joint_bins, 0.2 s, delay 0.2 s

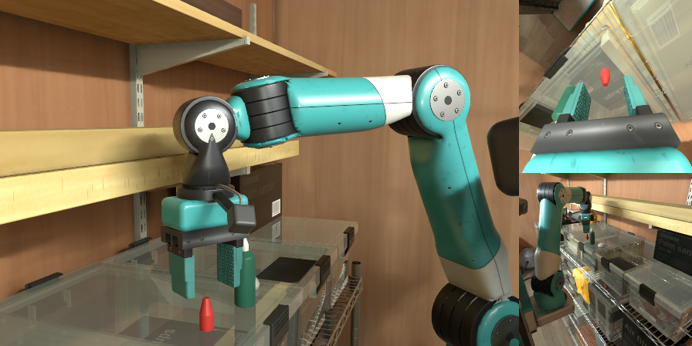R joints -39 13 90 0 77 -110, 559 171 220, 0 0 -100, 51 86 0, 54. Torso joints 927. Camera 295 678 413, 35 -93 -11, -93 -36 0

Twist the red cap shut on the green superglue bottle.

128 130 136 128 118 128 98 128
